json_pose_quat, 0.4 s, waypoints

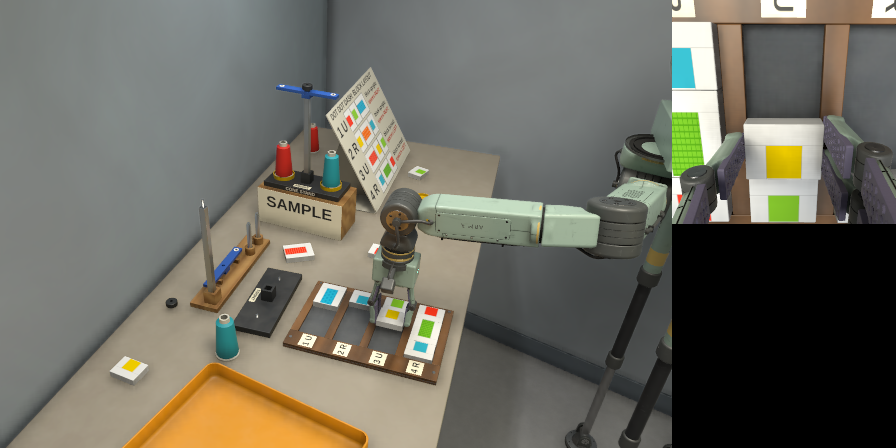R 708 340 41, 0 0 -100, 100 -6 0, 54. Base. Camera 595 1288 859, 20 -82 -54, -97 -26 3
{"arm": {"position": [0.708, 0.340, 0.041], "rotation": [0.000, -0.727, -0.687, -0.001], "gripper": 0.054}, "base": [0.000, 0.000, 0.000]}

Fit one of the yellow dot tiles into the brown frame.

{"arm": {"position": [0.707, 0.336, 0.039], "rotation": [0.000, -0.727, -0.686, -0.001], "gripper": 0.045}}
